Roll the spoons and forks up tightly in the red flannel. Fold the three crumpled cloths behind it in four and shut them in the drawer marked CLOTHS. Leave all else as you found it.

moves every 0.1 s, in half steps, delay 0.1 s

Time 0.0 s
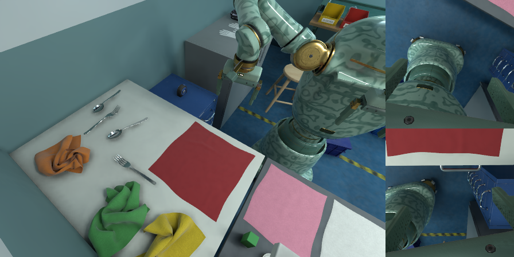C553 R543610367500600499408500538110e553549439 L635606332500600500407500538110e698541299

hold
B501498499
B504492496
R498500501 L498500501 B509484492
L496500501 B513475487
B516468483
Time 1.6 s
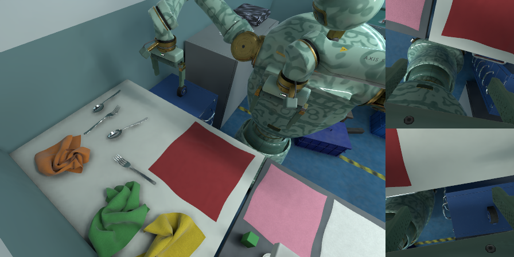C553 R479610393500600499416501554110e504549461 L563606341500600500416500554110e623541297

B513475487
B509483492
B505491496
hold
hold
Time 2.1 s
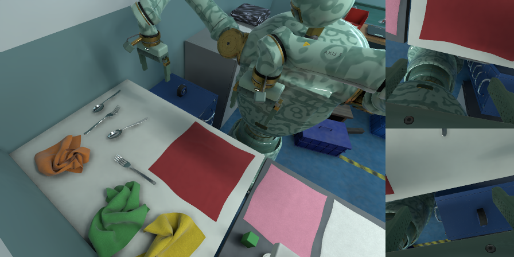C553 R468610399500600499418501557110e494549467 L550606345500600500418500557110e605541299

hold
hold
hold
hold
R486504485500504500491 L508498494
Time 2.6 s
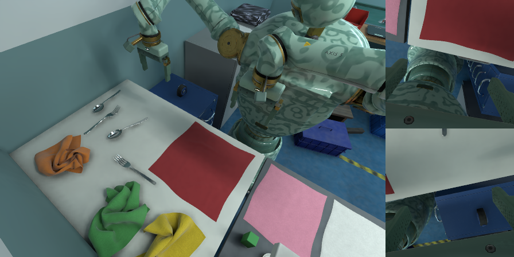C553 R468610399500600499418500557110e493549467 L551606345500600500418500557110e605541299

R467510467500506500476 L513498487
R450518448500508500500 L520498477
R438526437500512500486 L528498471
R434534435501514502500 L535498463
R437542435500512503487 L538498458
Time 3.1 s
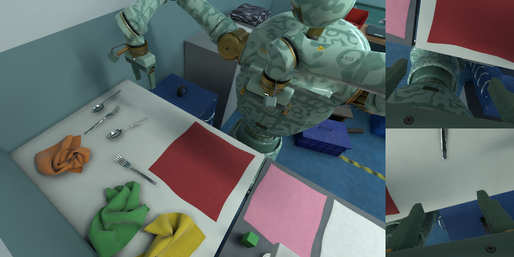C553 R457614387501600500423501564072e485550456 L556605339499600500418499557110e610541295

R441548437498512501500 L543498454
R443556440498512501490 L546498449
R447566445497510502500 L551498442
R451572450497510502494 L553498438
R460580458497508502500 L557498436
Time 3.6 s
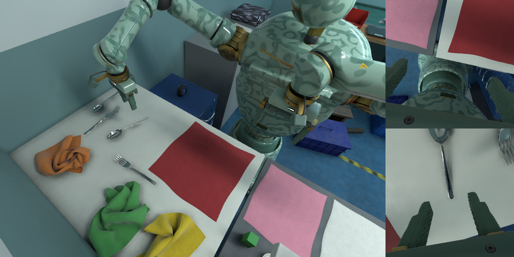C553 R441629372501600501430500571043e475552434 L568605325499600500418499557110e626543287

R467584465497506502500 L558498435499502498500e577526476
R478580474498506501500 L552498440
R484570482 L544498448
R490554490 L533500461
R495536494498502504497 L525498473499502498500
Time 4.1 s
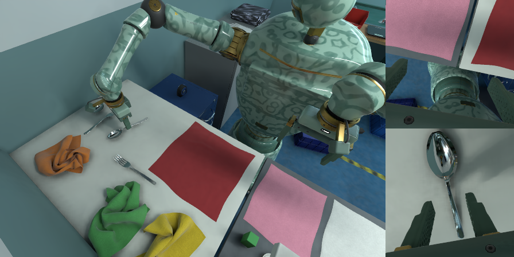C553 R435650365501600501434500575043e470561419 L581605310499600500418499557110e646549281

R498518497 L515498486
R500506500
hold
hold
hold
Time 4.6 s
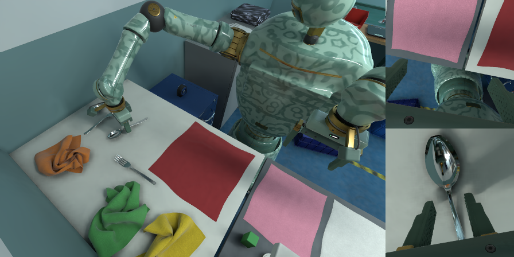C553 R434654364500600500435500576040e469563417 L583605307500600500419500558110e650551281

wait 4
R500498503
hold
R500498500
hold
R500500500500500500495
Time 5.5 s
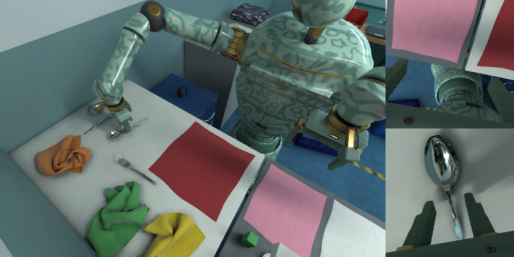C553 R434653364500600500435500576040e469563417 L583605307500600500419500558110e650551281

R501506502
R501512502500500500494
R501514502
R500514500
R500508500
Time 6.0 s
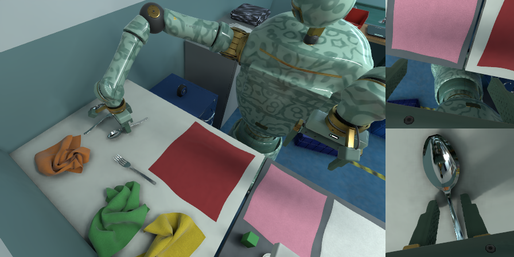C553 R434656364500600500435500576030e469564417 L583605307500600500419500558110e650551281

hold
hold
R501502502
R501504502
hold
hold
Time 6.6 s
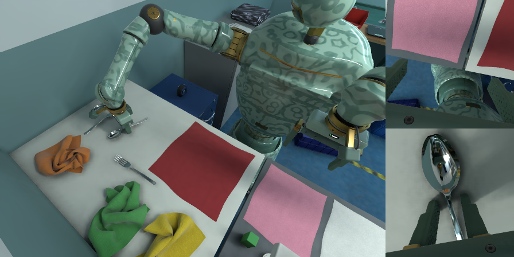C553 R434657364500600500435500576030e469565416 L583605307500600500419500558110e650551281

R500502500
R500504500
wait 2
R500500500
R500496500
R500496500500500500500
hold
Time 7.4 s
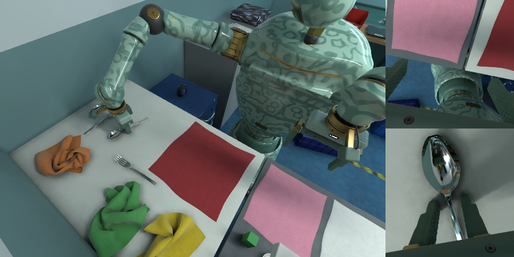C553 R434657364500600500435500576030e469565416 L583605307500600500419500558110e650551281

R501498502
hold
R501498502500500500495
hold
R500498500500500500495
hold
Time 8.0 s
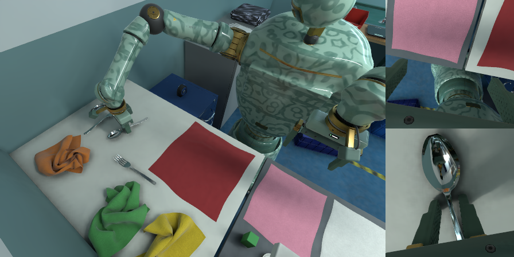C553 R434657364500600500434500576020e469565416 L583605307500600500419500558110e650551281

R500500500500500500495
hold
R501498502500500500495
hold
R501498502500500500497
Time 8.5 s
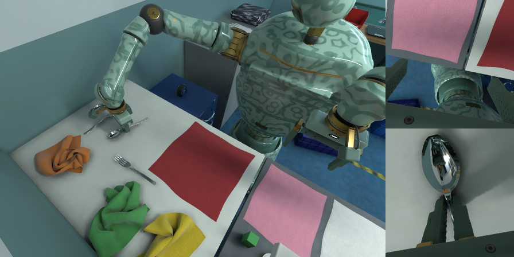C553 R434657364500600500434500576010e469565416 L583605307500600500419500558110e650551281

hold
R500500500500500500497
hold
hold
R501500502500500500505
hold
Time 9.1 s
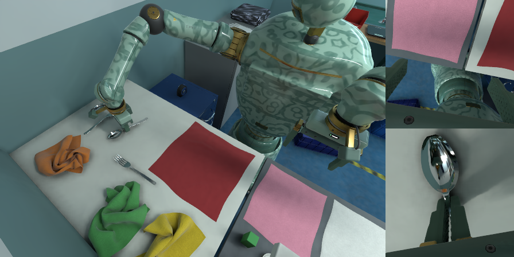C553 R434657364500600500434500576006e469565416 L583605307500600500419500558110e650551281

hold
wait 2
R500486500
R500470500
R500462500
R501466502
